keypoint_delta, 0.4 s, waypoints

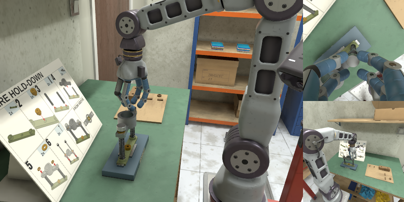R -48 368 777, 1 100 0, 76 -1 65, 14, tips 18 -16 146, 18 14 146, -18 14 146, -18 -15 146. Base. Camera 533, 1 42 91, 100 -3 0

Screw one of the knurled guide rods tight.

R501509500508501487488501513t500500500i500503501m500502501r500499501 B500500500
